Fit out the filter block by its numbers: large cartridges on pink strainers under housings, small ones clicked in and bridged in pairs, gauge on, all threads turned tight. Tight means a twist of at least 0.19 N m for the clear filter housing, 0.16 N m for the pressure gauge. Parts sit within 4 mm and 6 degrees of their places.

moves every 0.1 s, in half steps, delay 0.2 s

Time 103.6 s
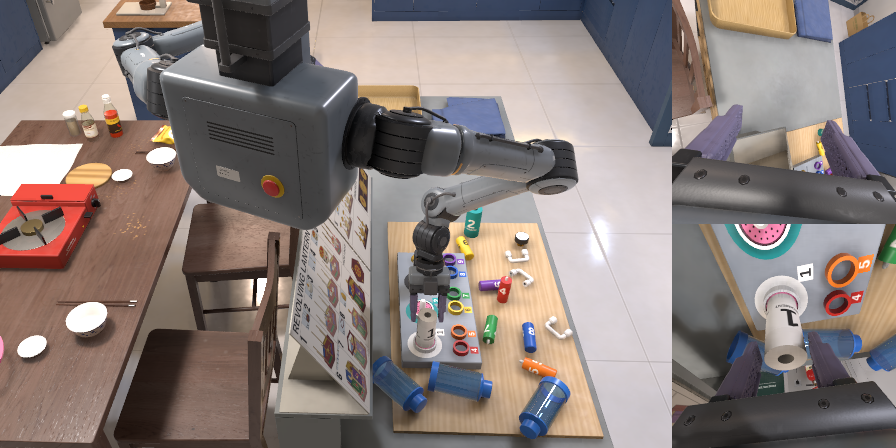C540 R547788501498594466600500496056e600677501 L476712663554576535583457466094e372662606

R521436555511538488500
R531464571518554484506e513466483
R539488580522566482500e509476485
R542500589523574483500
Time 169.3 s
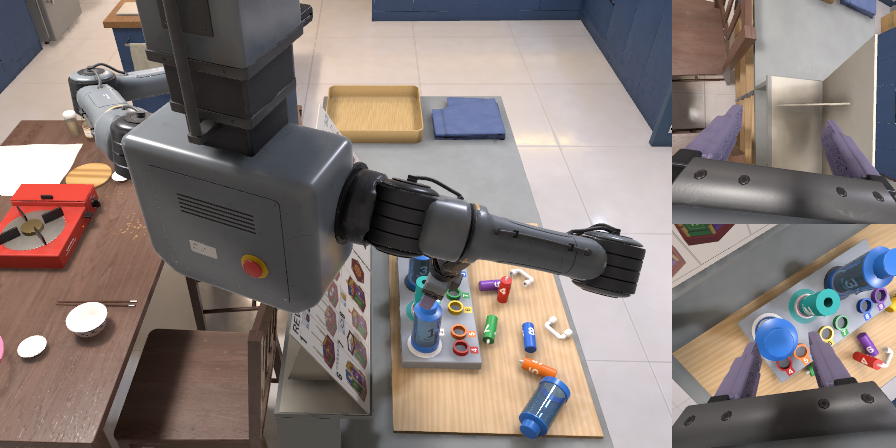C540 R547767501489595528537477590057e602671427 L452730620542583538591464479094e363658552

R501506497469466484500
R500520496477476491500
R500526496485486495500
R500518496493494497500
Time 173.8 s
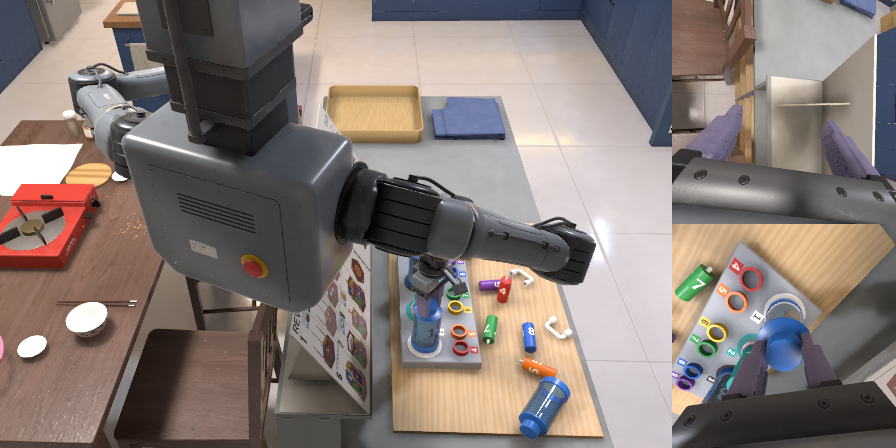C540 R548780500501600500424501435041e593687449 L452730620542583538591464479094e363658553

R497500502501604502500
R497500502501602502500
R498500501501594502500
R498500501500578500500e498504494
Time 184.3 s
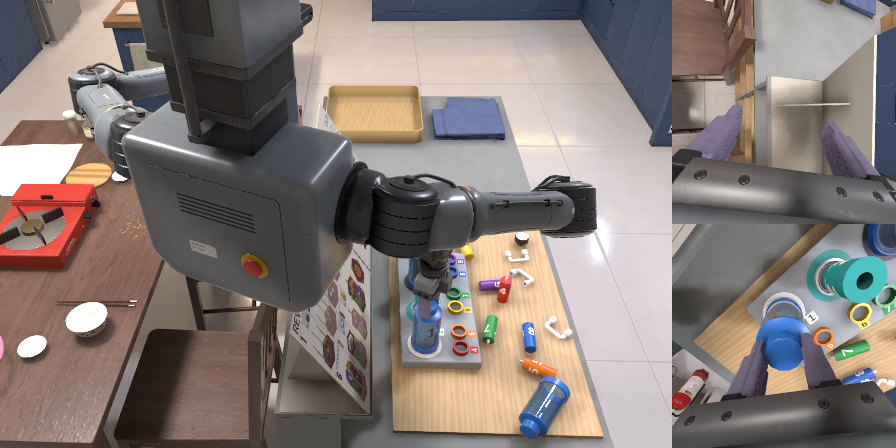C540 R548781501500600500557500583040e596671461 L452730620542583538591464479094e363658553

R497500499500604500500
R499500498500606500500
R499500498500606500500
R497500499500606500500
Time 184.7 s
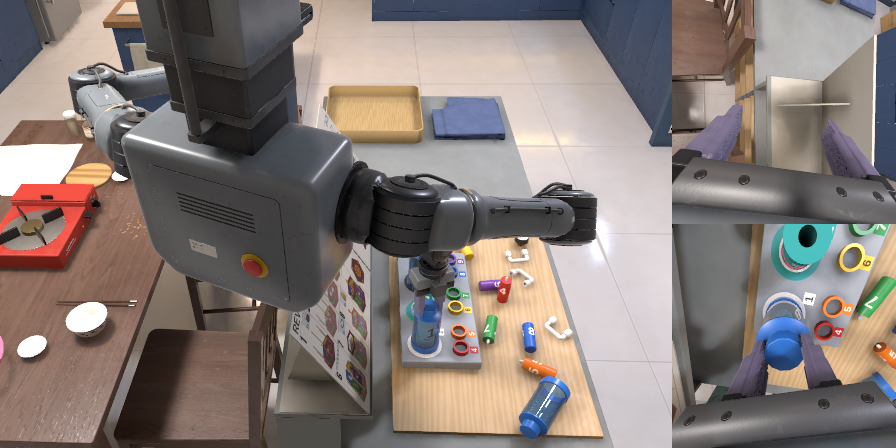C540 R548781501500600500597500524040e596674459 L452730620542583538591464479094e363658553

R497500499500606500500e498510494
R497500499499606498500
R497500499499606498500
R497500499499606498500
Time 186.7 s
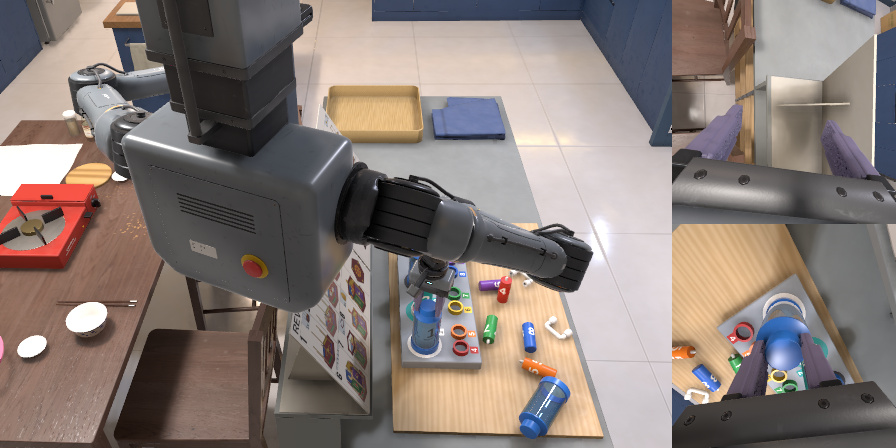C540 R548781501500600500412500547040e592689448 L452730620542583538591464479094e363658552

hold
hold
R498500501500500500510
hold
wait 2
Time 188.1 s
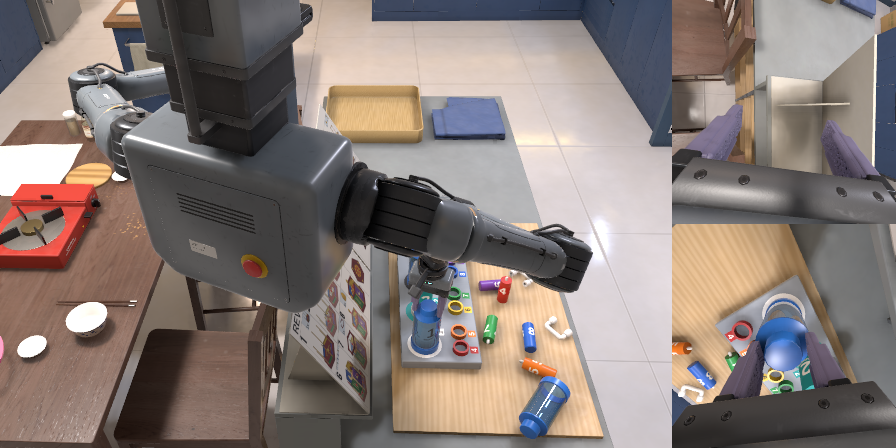C540 R547781501500600500404500528050e593689448 L452730620542583538591464479094e363658552

R500500500500392500500
R501500502501392502500
R500500500500390500500e506482513
R500500500500392500500
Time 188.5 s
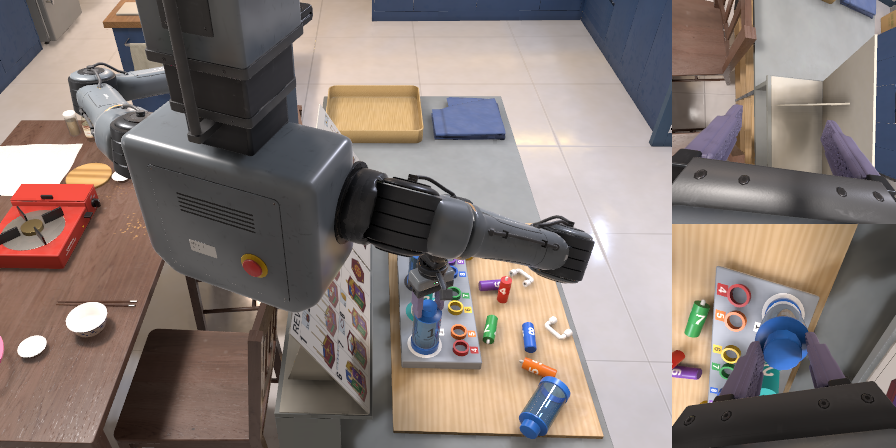C540 R548781501500600499413500450050e593686450 L452730620542583538591464479094e363658553

R498500501501392502500
R500500500498392501500
R502500499500392500500
R500500500501392502500e505482511
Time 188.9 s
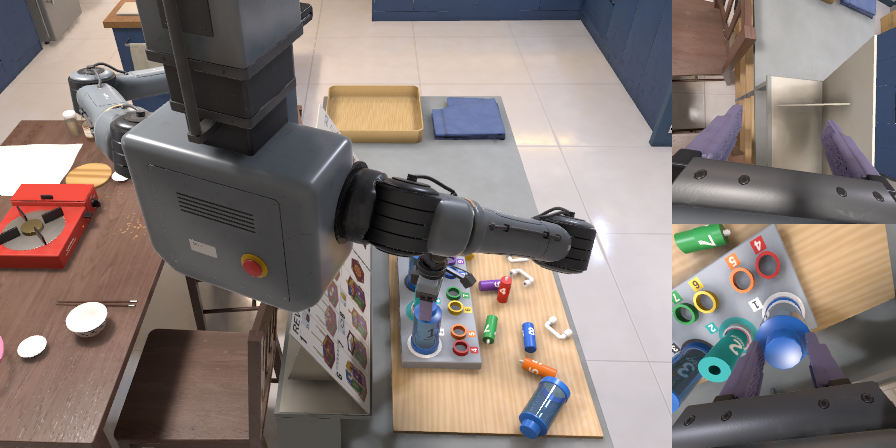C540 R547781501500600500478500402050e594683452 L452730620542583538591464479094e363658553

R499500498500392500500
R501498502500392500500
R500500500500390500500
R500500500501390502500
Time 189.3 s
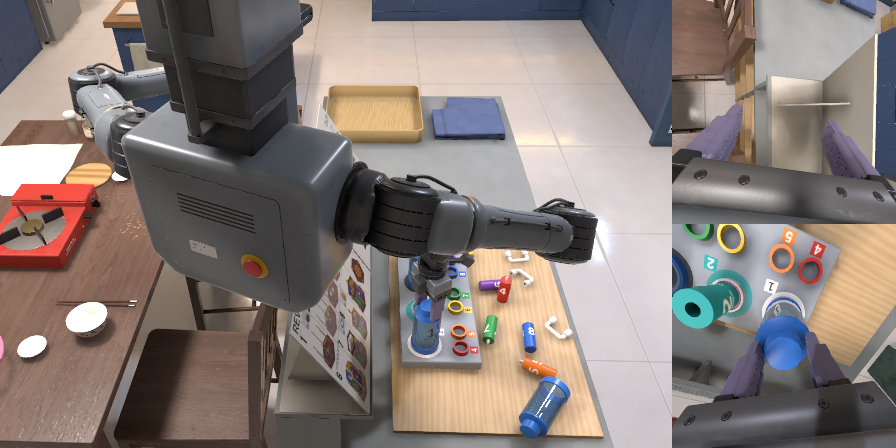C540 R548781501500600499556499417050e595680455 L452730620542583538591464479094e363658552

R498500501501392502500e502480515
R500500500500392500500
R501500502500392500500
R500500500498392501500
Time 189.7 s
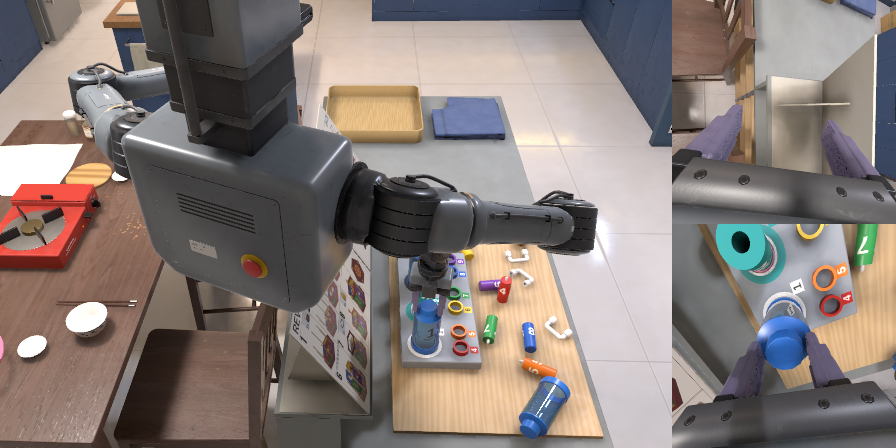C540 R547781500500600500599500485050e596676457 L452730620542583538591464479094e363658552

R500500500500392500500
R500500500501392502500
R502500499500398500485e500480514
R500500500500408500500
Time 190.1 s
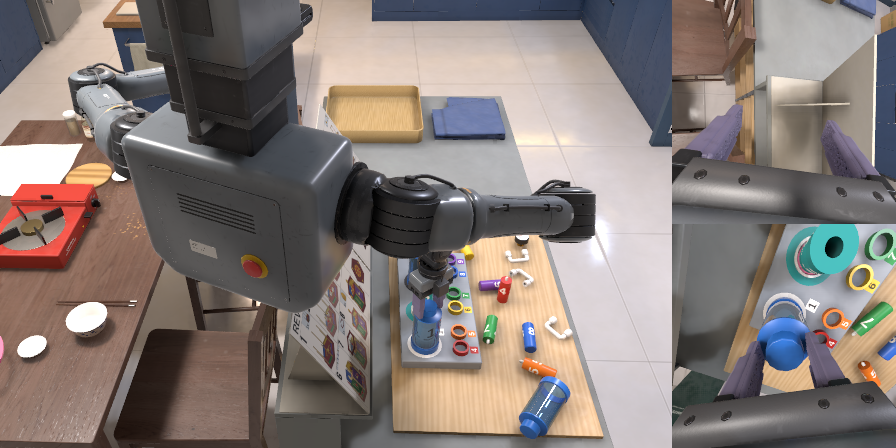C540 R548781501500600500578500563050e596673460 L452730620542583538591464479094e363658552

R498498501500452500500
R499500498498520501500
R502500499500570500500
R501500497500596500500
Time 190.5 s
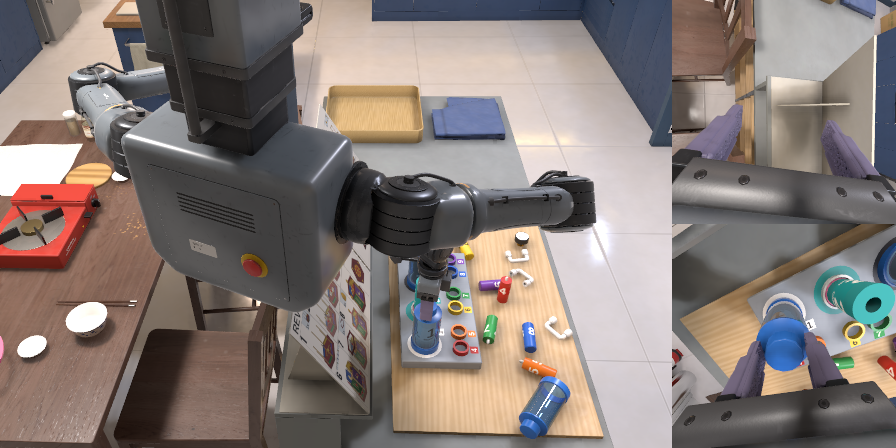C540 R547781501500600500528500596041e595670463 L452730620542583538591464479094e363658553

R501500497500604500494
R501500497500606500500e500514488
R499500498500606500500
R499500498499606498500
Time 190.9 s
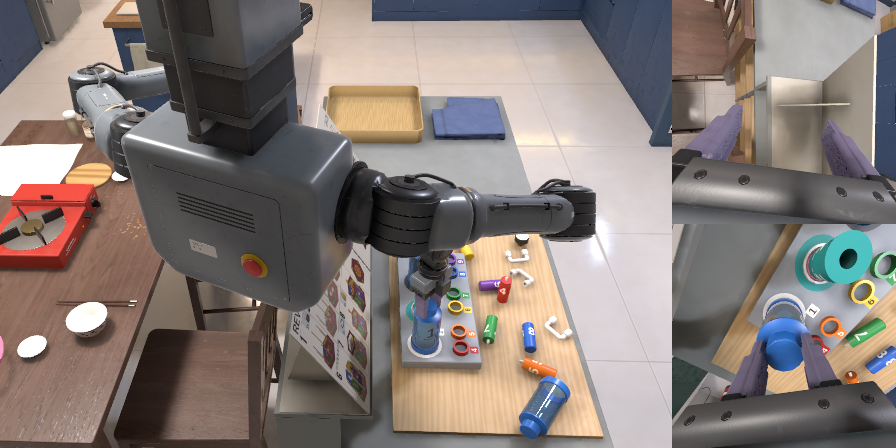C540 R548781501500600500580500560041e596673460 L452730620542583538591464479094e363658553

R498500497499606498500
R498500497500606500500
R498500497499606498500
R498500497499604498500e497512495
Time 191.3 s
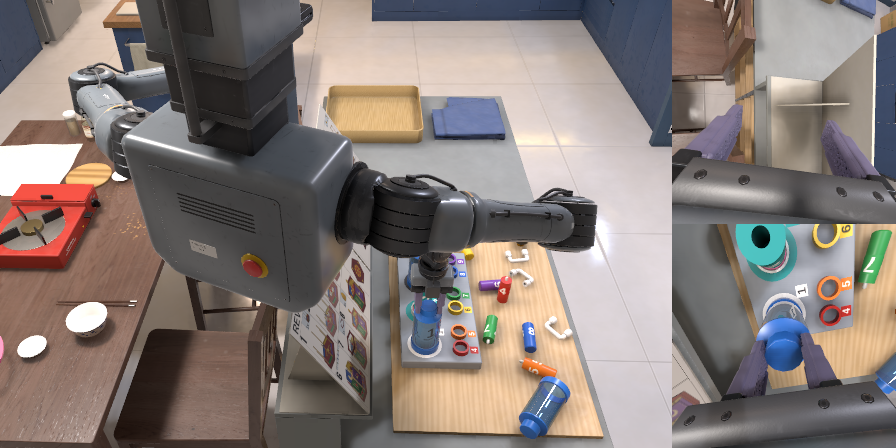C540 R548781501500600500599500484041e596677457 L452730620542583538591464479094e363658553

R496500498499606498500
R496500498497606499500
R496500498498606501500
R496500498498606501500
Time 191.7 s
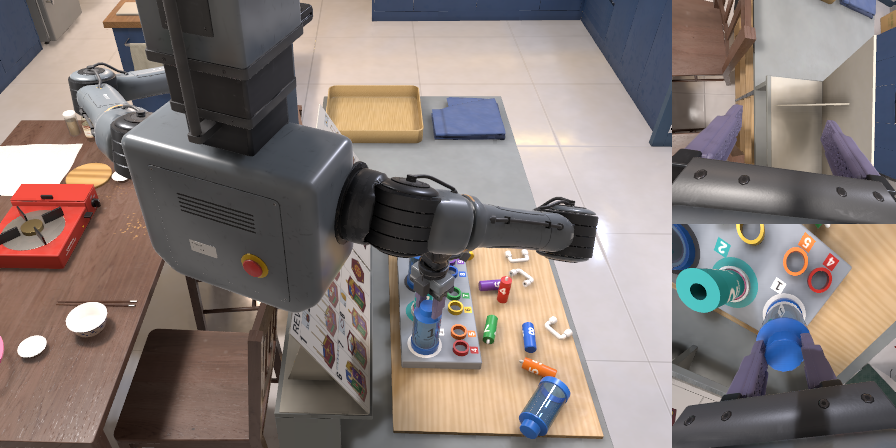C540 R548782501500600500557500418041e595680454 L452730620542583538591464479094e363658553

R494500499498604501500e495512496
R496500500498606501500
R496500500498600501500
R496500500498590501500
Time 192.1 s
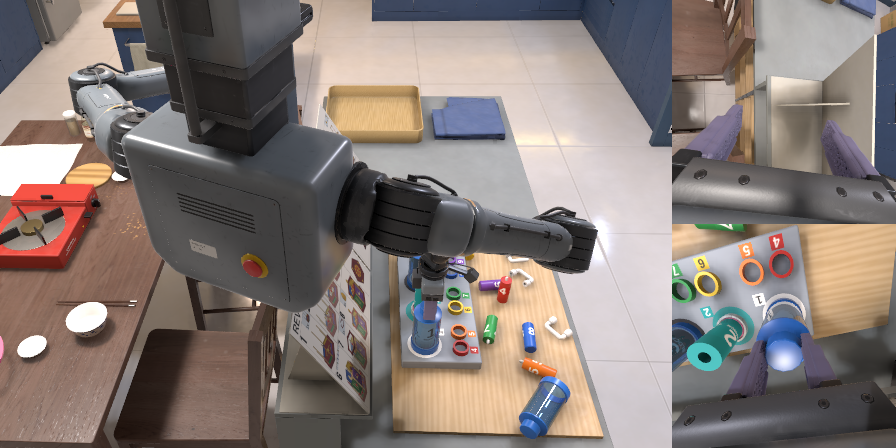C540 R548782501500600500482500402041e595683452 L452730620542583538591464479094e363658552

R496500500498578501500
R497500502498570501500
R498500501500566500500e499504498
R499500498500566500500
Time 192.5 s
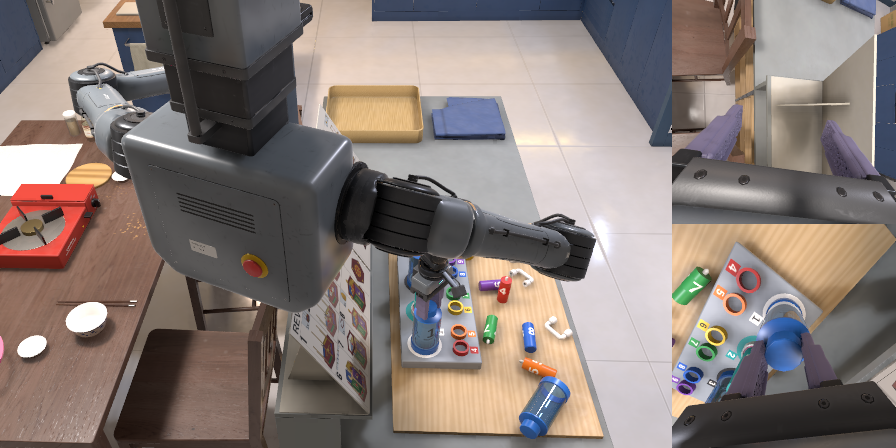C540 R548782501500600500425500434041e594686450 L452730620542583538591464479094e363658552

R501500497500566500500
R499502498500566500500
R499502498500554500504
hold
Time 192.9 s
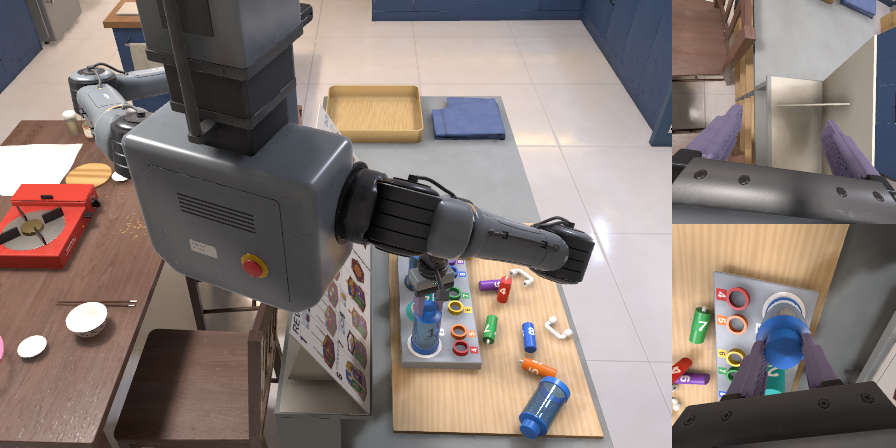C540 R548782501500600500404500473042e593687449 L452730620542583538591464479094e363658553

R498502497498510501500
R498502497498508501504
hold
hold
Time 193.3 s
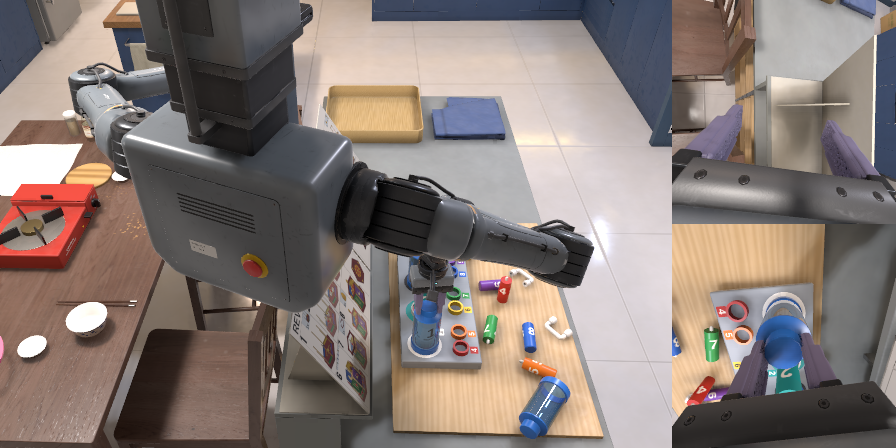C540 R548781501500600500400500495041e593688449 L452730620542583538591464479094e363658552

hold
hold
hold
R499502498500504500510
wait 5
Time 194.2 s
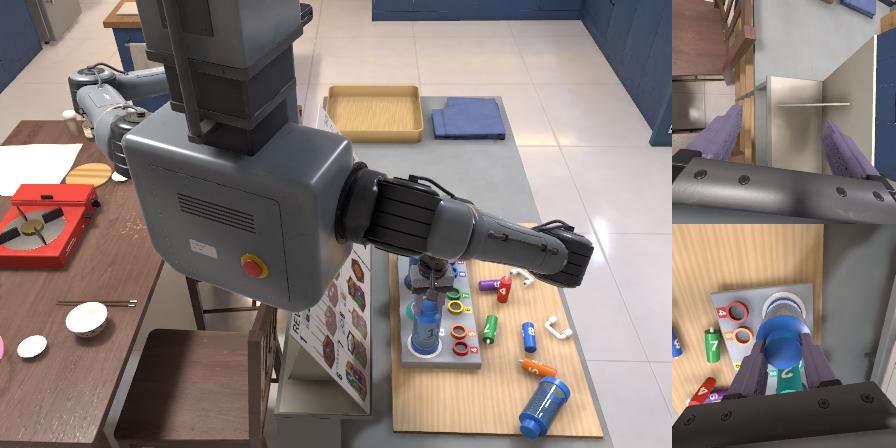C540 R548782501500600500400500496043e593688449 L452730620542583538591464479094e363658552

hold
hold
hold
R500472500e509480506
R503444498502502499500e520456509
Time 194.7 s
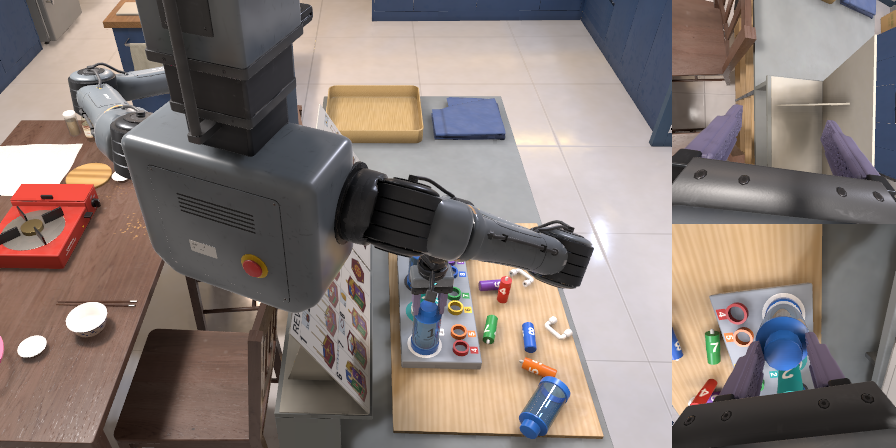C540 R548782501500600500400500497050e593688449 L452730620542583538591464479094e363658553

R512432490510510494500e528442496
R522438474518518487500e532440475
R536464456525526484500e528458435
R547492447531532482534e522476401
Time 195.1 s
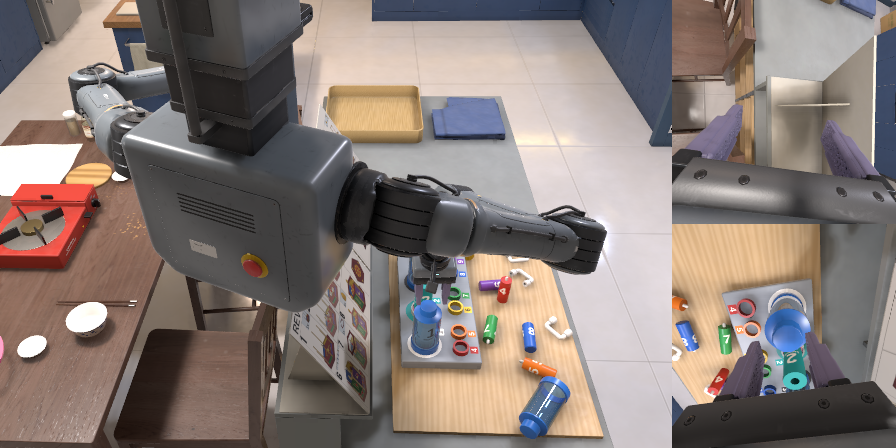C540 R549770499504600505400504503050e597680449 L452730620542583538591464479094e363658553

R542508447528528485500
R532510461524520489500
R526510470521516492500e502486409
R526510467519516493500e497480412
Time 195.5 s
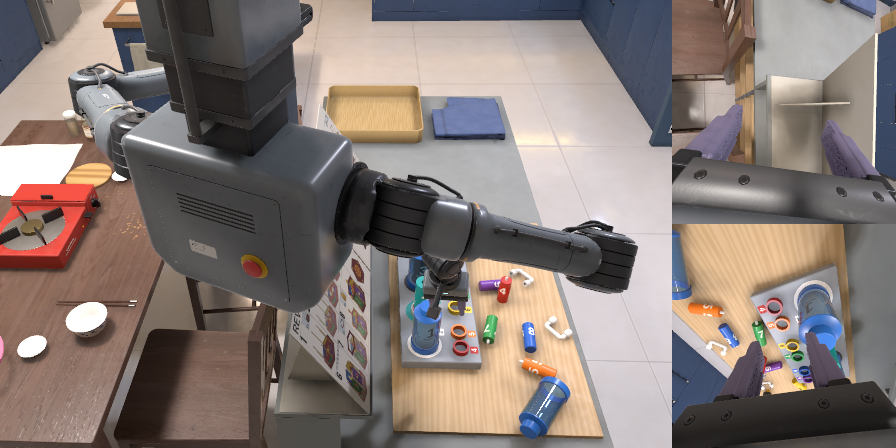C540 R558768489518596523404512525050e601673431 L452730620542583538591464479094e363658552

R526510467517514494500e496474419
R529508467517512494500e494472435
R529508467517510497500e493476448
R529508467517510497500
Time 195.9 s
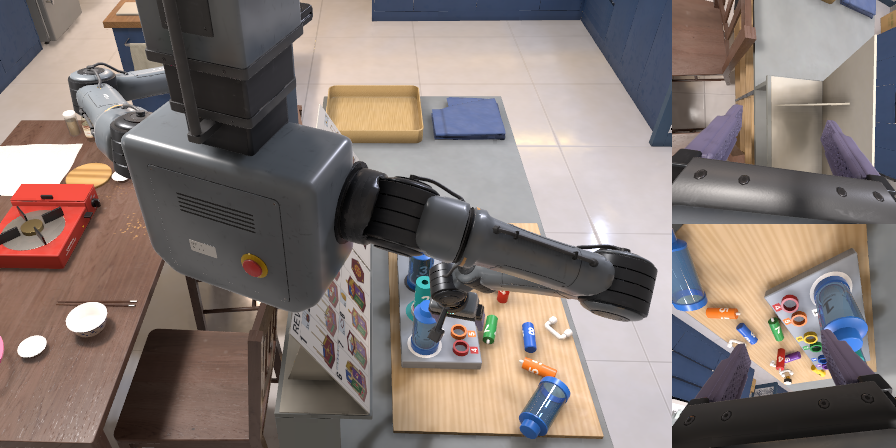C540 R564771481527591533408513538084e601669413 L452730620542583538591464479094e363658552

R529510467517510494500
R530512465517512494500
R546518442523516495500
R563522420529518493500
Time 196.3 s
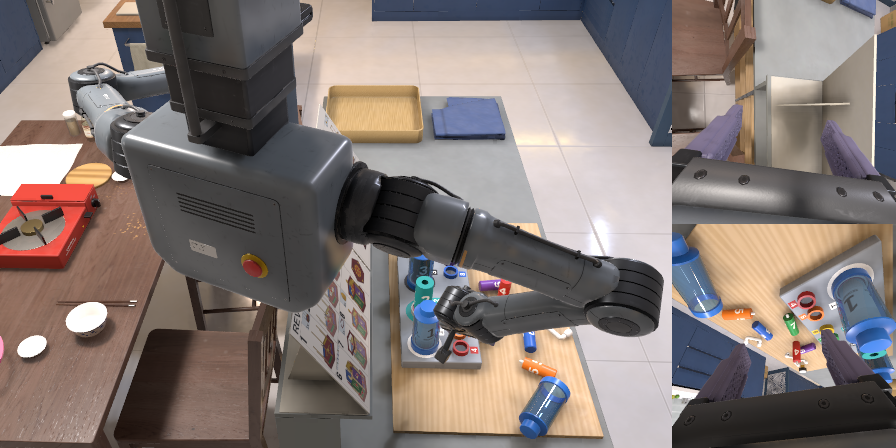C540 R570772473533585541412511547084e599666404 L452730620542583538591464479094e363658553

R570524406529516493500
R569526407525512494500
R567528408518508495500
R565534412513506499500
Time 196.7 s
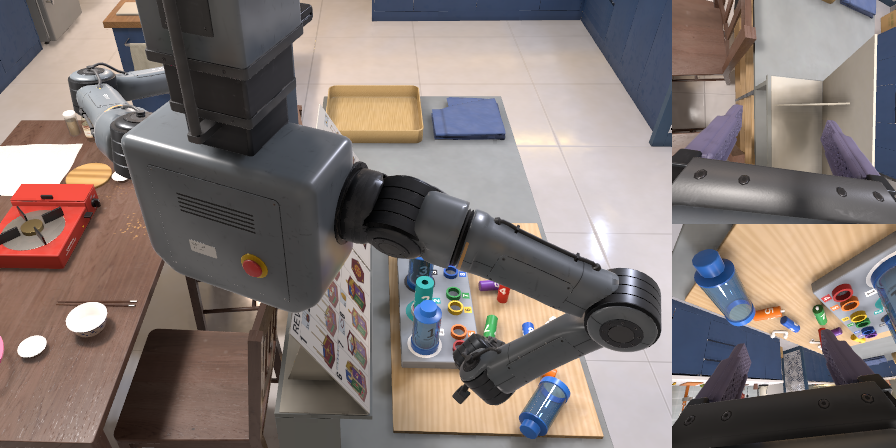C540 R583777455541575552419504559084e597667399 L452730620542583538591464479094e363658552

R561552435
R550568463502502499500
R532564491502502499500
R518550505e495540522
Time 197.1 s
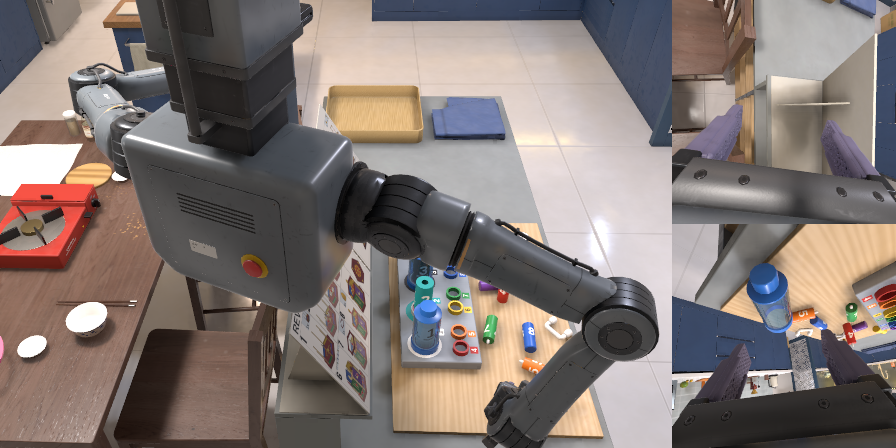C540 R597787439544570556421500562084e596669397 L452730620542583538591464479094e363658552

R509528506
hold
hold
hold
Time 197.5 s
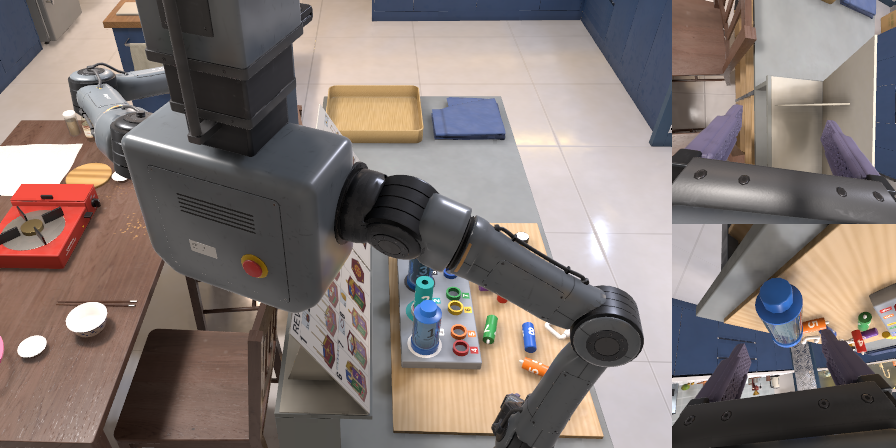C540 R601796440545569557422500562084e595678401 L452730620542583538591464479094e363658552

R507522507498502501500
R513546518
R517562523
R516564521500502500500
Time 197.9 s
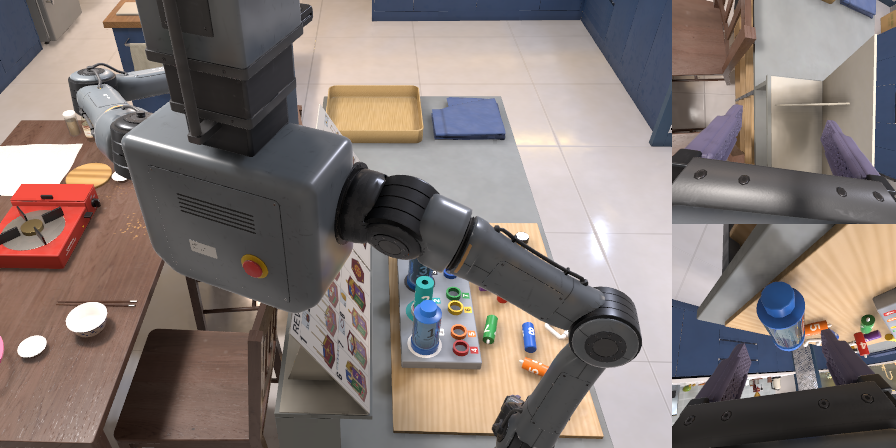C540 R602799440545570556422500563084e594679401 L452730620542583538591464479094e363658553

R513556518
R510544512498500501477
R509524506
R504508502
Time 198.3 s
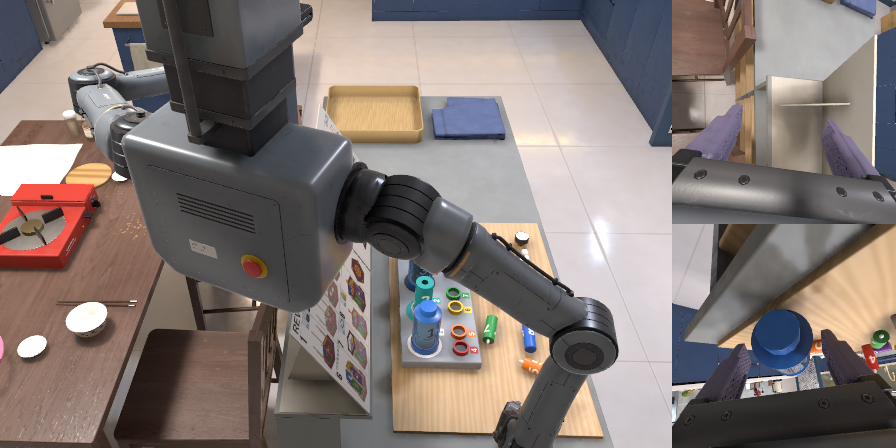C540 R605812445545570556423500563084e591690406 L452730620542583538591464479094e363658553

R500502500
hold
hold
hold
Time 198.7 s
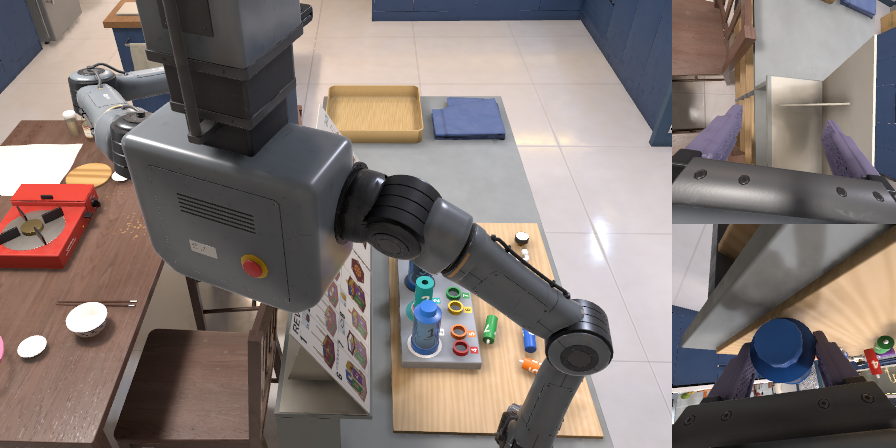C540 R606814445545570555422500563067e589692407 L452730620542583538591464479094e363658553

R500500500500500500493
R500500500500500500504
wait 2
R498472501
R498442504e525450491
R495414515
R482402531501498497500
R463410554497494495500
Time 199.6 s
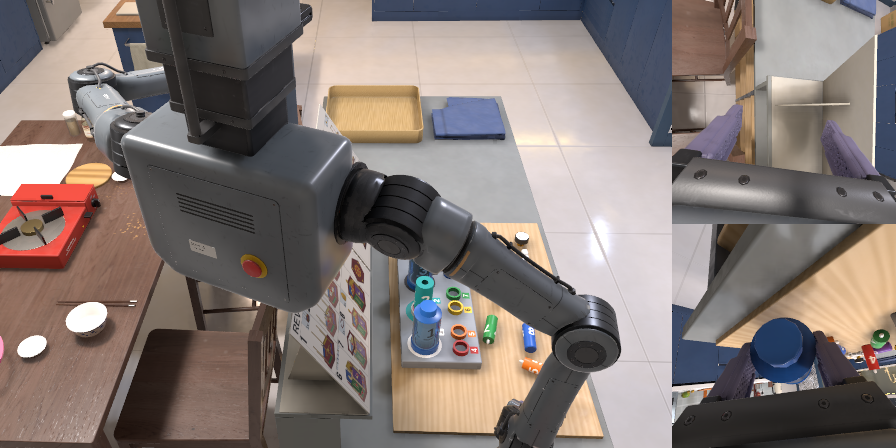C540 R605808446545571555423500563067e592686406 L452730620542583538591464479094e363658552

R451428576495488492500
R444440590490482485500
R441444590485474481500
R441444590479464475500
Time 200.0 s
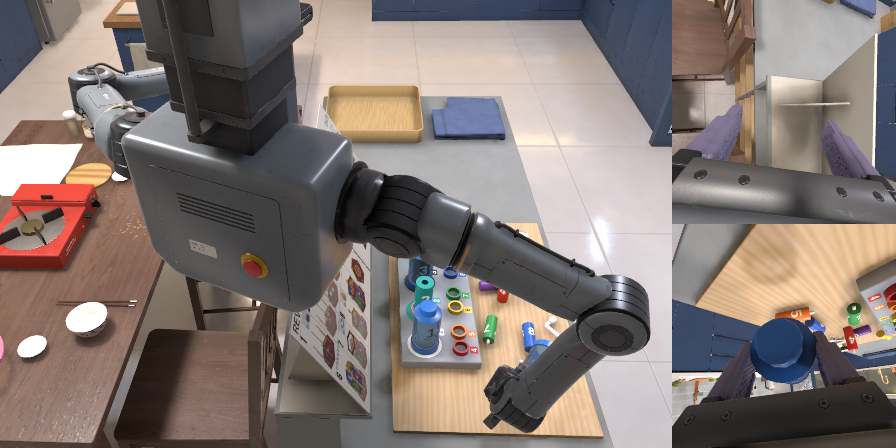C540 R598789457545570555420505560067e597673403 L452730620542583538591464479094e363658552

R442442589474456467500
R441444590470448460500e506516536
R441446590465440456500e506520546
R446448584462434451500
